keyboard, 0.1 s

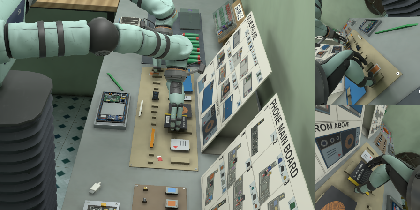R 98 820 1284, 0 100 0, -7 0 -100, 66, tips 13 -1 104, 18 77 105, 3 78 105. L 40 833 1620, -1 100 0, 7 0 100, 14, tips 14 -21 91, 14 -58 91, 5 -37 62. Base. Camera 853, 3 52 86, 100 -5 0

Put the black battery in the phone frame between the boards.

R> a16 r3 w6 q1 x15 L> x1
